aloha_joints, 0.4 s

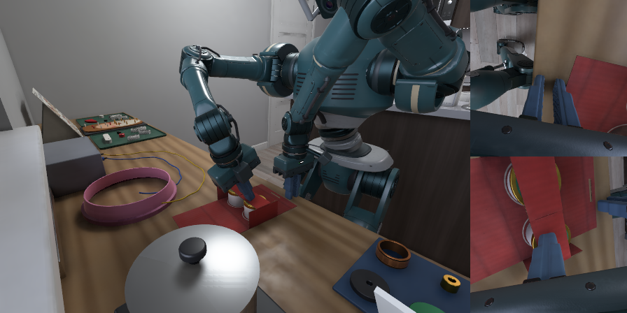R joints 97 11 -116 82 -54 75 -24, 396 -14 841, -42 6 -91, -90 12 42, 0. L joints 114 -5 -132 125 -93 41 25, 245 9 792, 0 0 -100, 99 -14 0, 13. Torso joints 339. Base. Camera 744 344 1147, -60 -70 -38, -75 66 -3
[1.987, -0.095, -2.300, 2.184, -1.624, 0.717, 0.429, 0.12, 1.700, 0.199, -2.033, 1.436, -0.935, 1.307, -0.418, 0.00, 0.339, 0.000, 0.000, 0.000]

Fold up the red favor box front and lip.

[2.013, -0.077, -2.282, 2.188, -1.603, 0.730, 0.408, 0.14, 1.695, 0.198, -2.036, 1.436, -0.936, 1.306, -0.419, 0.03, 0.339, 0.000, 0.000, 0.000]
